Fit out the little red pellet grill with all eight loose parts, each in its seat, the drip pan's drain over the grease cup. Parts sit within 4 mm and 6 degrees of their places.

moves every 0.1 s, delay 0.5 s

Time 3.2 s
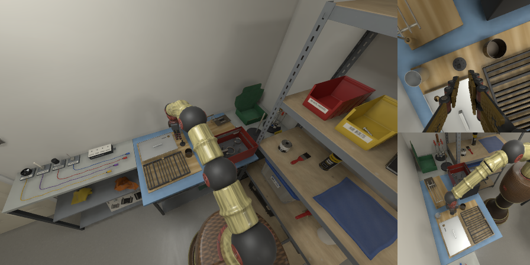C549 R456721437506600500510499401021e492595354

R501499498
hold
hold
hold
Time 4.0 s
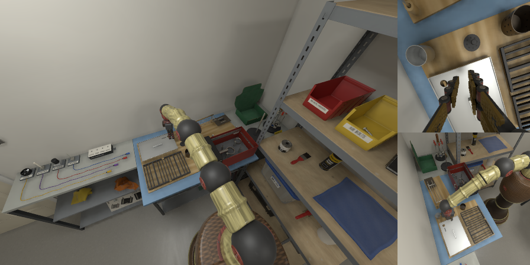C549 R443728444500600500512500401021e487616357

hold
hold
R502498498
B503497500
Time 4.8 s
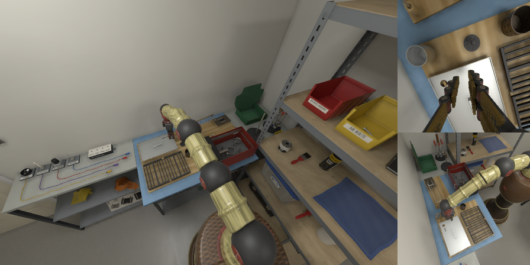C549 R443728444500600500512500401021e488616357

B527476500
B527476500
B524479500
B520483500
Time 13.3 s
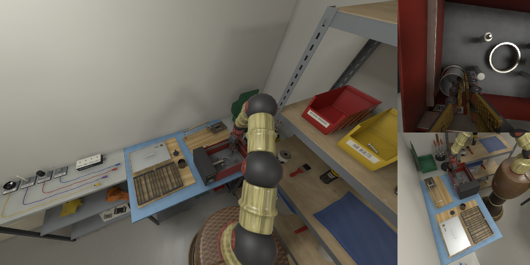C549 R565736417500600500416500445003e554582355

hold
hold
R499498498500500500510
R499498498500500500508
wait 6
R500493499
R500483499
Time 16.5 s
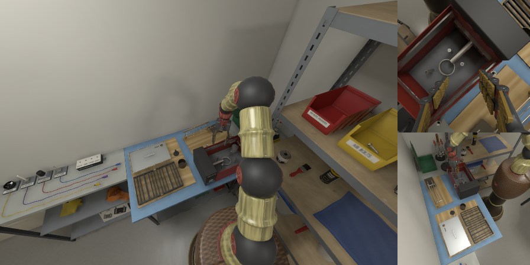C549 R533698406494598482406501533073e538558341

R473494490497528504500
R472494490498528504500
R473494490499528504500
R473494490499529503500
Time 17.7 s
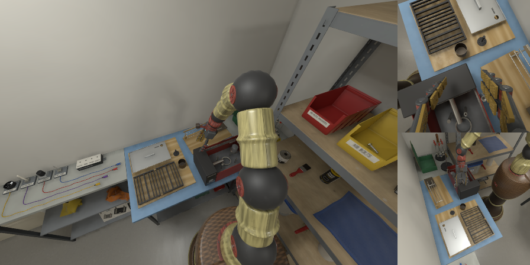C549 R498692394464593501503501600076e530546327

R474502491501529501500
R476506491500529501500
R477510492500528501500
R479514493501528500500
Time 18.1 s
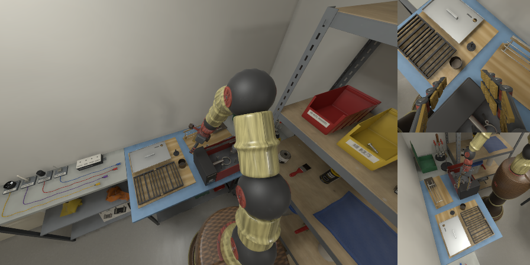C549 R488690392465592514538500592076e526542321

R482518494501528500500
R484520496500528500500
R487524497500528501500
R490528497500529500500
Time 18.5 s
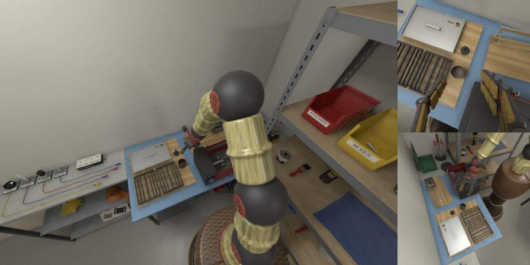C549 R477692389473592528572500569076e517540316

R493532498501527500500
R495538499500524500500
R497539501500517500500
R499532502500509500500
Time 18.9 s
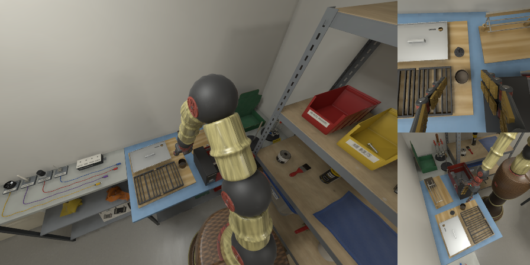C549 R469700387486592536593500536076e505543318

R501519501
R502507499501500501500
hold
hold
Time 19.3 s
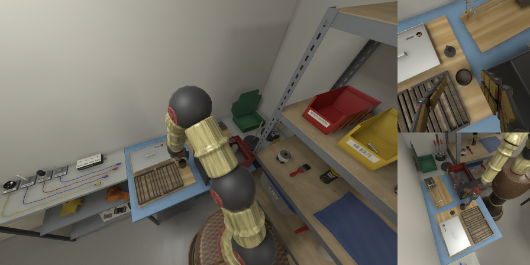C549 R466715387500592539600500500076e493554324

R501498500500500500500
hold
hold
hold
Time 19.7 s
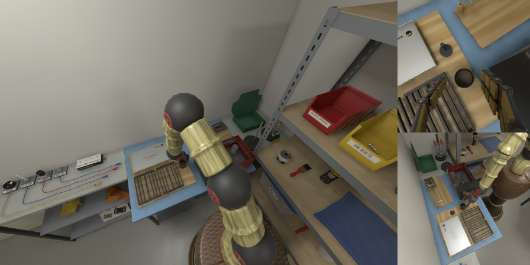C549 R466723387502592539600500495076e488562328

hold
hold
R504499498
R504499499
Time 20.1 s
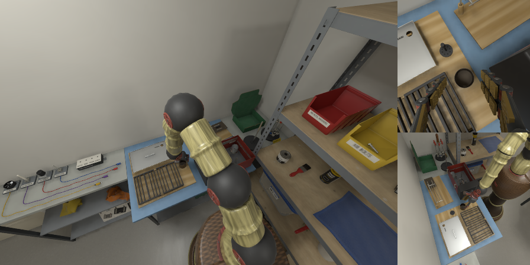C549 R466723388502592539600500495076e488562328

hold
hold
hold
R501508502
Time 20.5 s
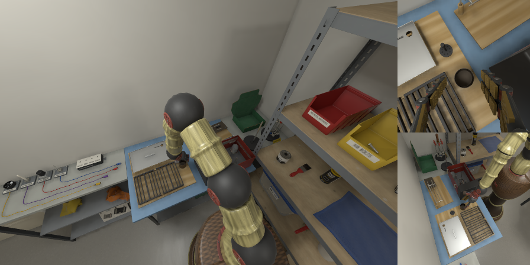C549 R466722387502592539600500495076e488562328

R500517504
R501525504
R501526503
R502525502
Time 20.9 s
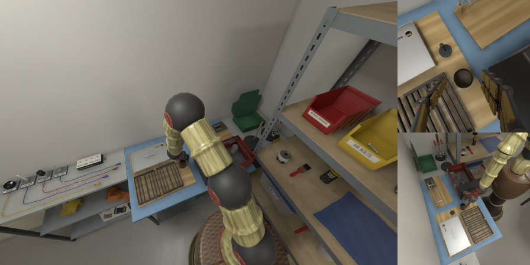C549 R466723387502592539600500495076e488562328

R502522501501500500470
R502518500
R502514500
R501507501
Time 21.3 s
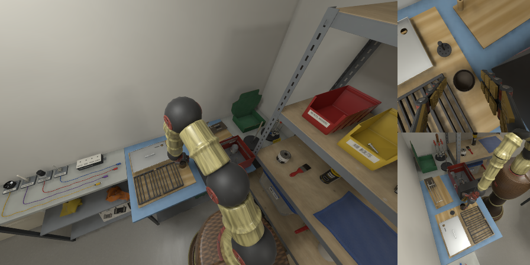C549 R466730389502592539600500495076e487567331

hold
hold
hold
hold
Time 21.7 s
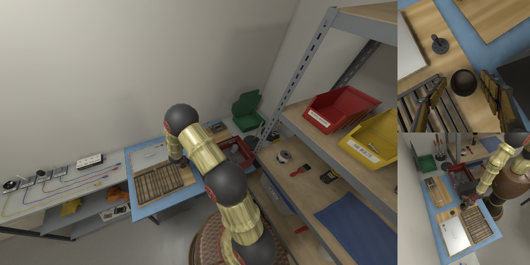C549 R466740390503592539600499495076e484576335

hold
hold
hold
hold
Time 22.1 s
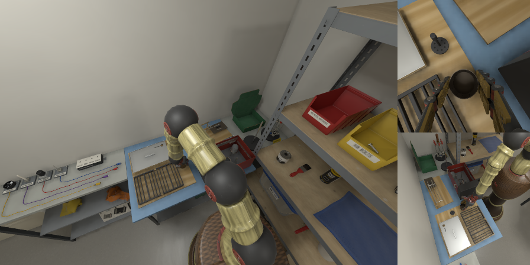C549 R466741390503592539600500495057e484578335

hold
R501489499
R502477499500499501500
R502462500501497501500
R504452498501495500500
R506444498501491500500
R508441497501487500500
R513440498502483500500
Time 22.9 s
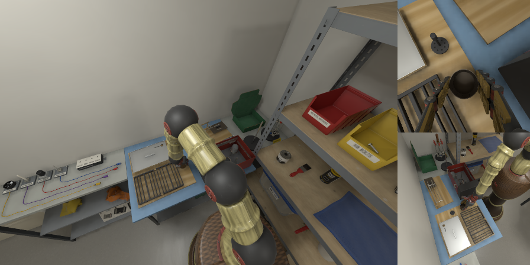C549 R466740390503592539600499495057e484577335

R518442496502481500500
R526446495502481500500
R533452494501482501500
R535466495501485501500
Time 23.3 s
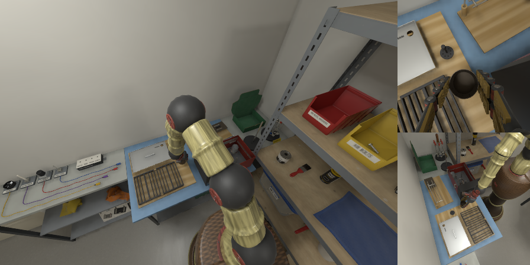C549 R467722390499591540600500502057e491562328

R535480496501488500500
R533488495500489499500
R536489498500488500500
R547492500500485500500
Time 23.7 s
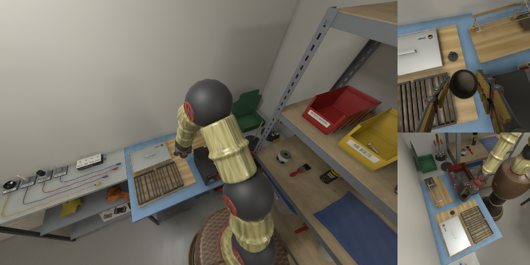C549 R473699389489590542596500527057e506545317

R558495501500483500500e533508492
R562498503500482499500e529505506
R561504507500482499500
R559511509499481498500
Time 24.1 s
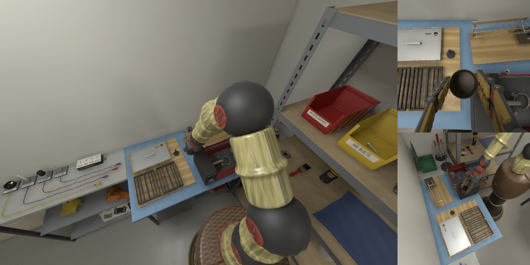C549 R485689388480590540589500545057e520540305

R557515509499481498500
R555520509499482497500
R552526508499482497500
R547533507499483497500
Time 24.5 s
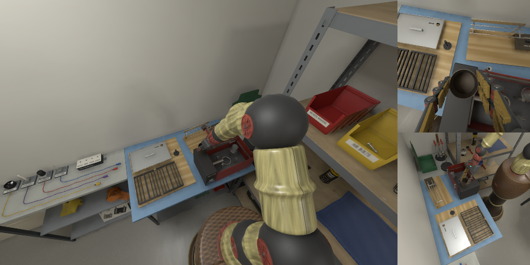C548 R506686389471589534577500564057e533543300

R541538506500485498500
R532539505500490498500
R523534503501494498500
R513527500
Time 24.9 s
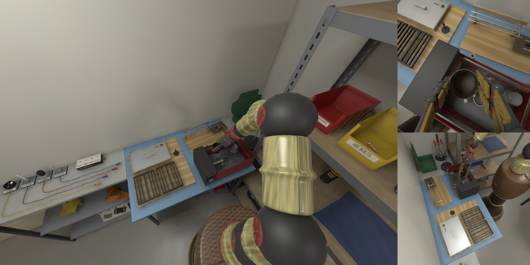C549 R529693392465591524557500582057e544549309

R505517498
hold
hold
R499498499
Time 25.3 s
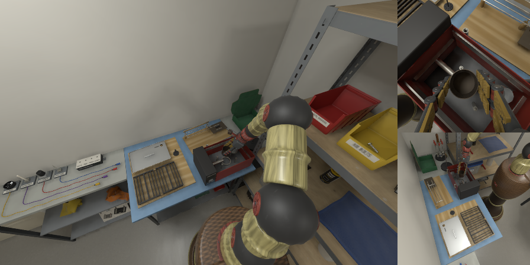C549 R548710395463592515538500593057e556564324

hold
hold
hold
R498498499
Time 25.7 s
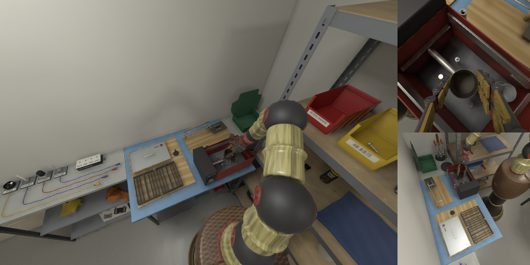C549 R550716395464592515536499593057e558567326

hold
R498498498
hold
hold
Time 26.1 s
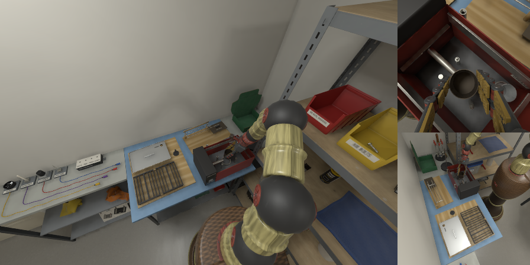C549 R550716395464592515536499593057e558567326

R499507499
R499517499
R499526498499499500500
R500527499
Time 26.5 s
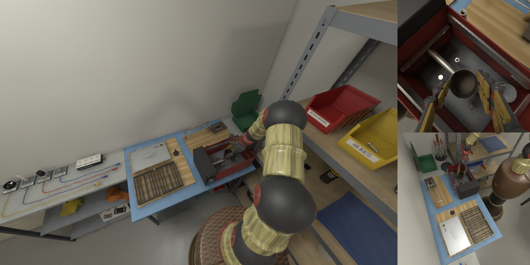C549 R550716395464592515537499593057e557567326

R500525499
R500521499501501499500
R499517498
R499513497
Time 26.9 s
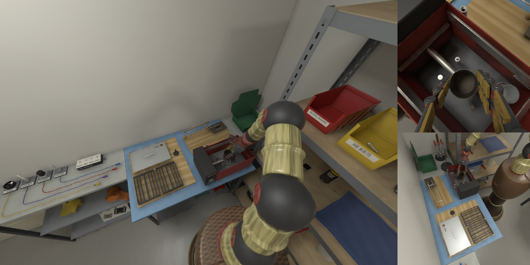C549 R550720395464592515536499593057e558570329

R499511498
R499510498
R499506498
hold
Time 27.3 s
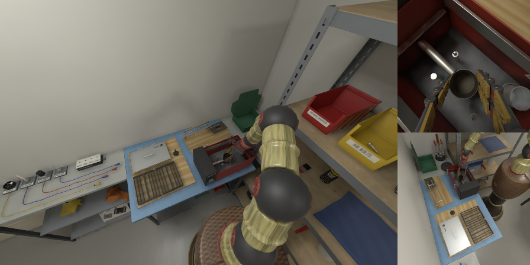C549 R550731395464592514536500593057e559578333

hold
hold
R499499498500500500511
hold
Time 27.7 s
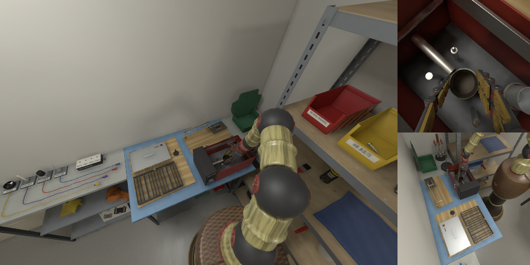C549 R550737395464592515536499593057e560582335

hold
hold
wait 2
R500496500
R500489499
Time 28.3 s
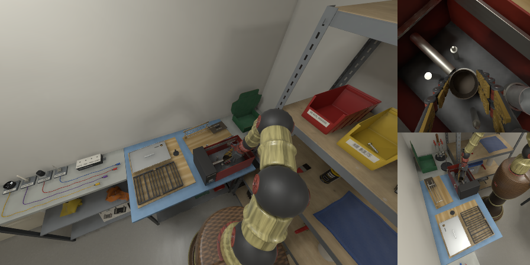C549 R550737395464592515536499593057e560582335

R500479499
R499466499
R498456500500500500466e494472486
R490450503e489470483
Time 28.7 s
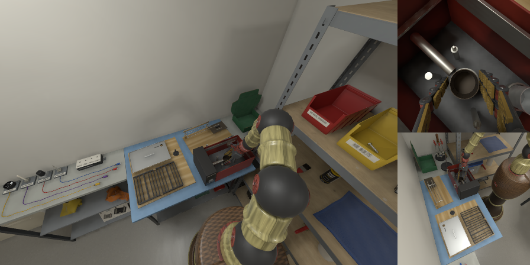C549 R550737395464592515536499593068e560582335

R480450505500500501500
R468453509500502501500
R460459510500503502500
R454462512500504502500
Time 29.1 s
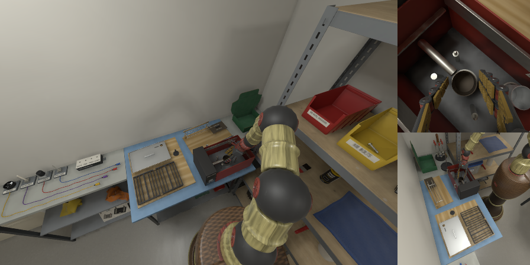C549 R549728395464592515537499593068e559577332

R452466512501504503500
R450470512501504503500
R448476510501505503500
R445483510501505503500
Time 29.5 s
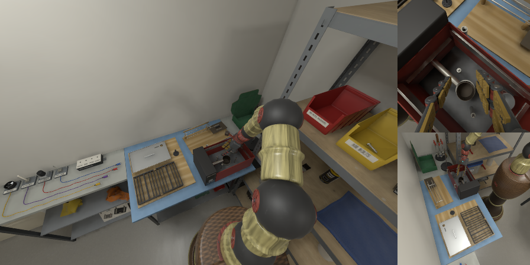C549 R540710398464592516538499592051e553565325

R443491509501505503500
R443499509501504503500
R444506508501504502500
R445513506501505502500
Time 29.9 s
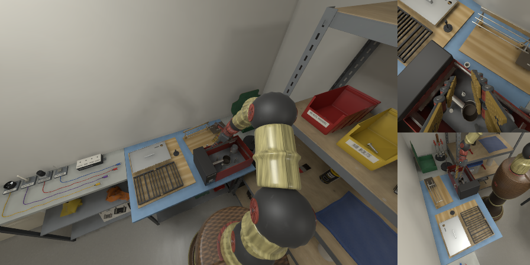C549 R519696404463591519545499589034e541556320

R446517506502505503500
R448522505502505503500
R450525505502505502500
R452529504501504502500
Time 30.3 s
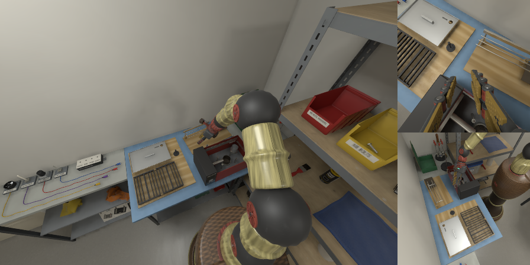C549 R498695408461590522550500587034e533555321

R454532505501504502500
R461534504501503502500
R470532504502503502500
R482526502
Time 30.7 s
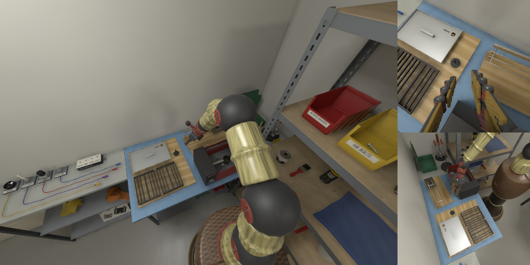C549 R476702411461588526555500583034e522561325

R491519501
R498510501
hold
hold
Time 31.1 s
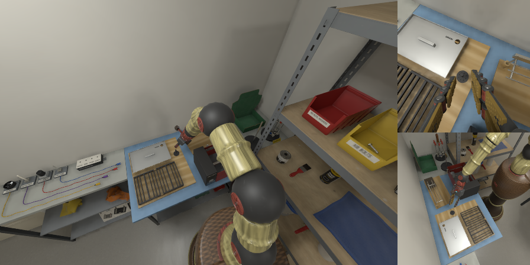C549 R458716413461588528559501580034e511572331

hold
hold
hold
R503499499
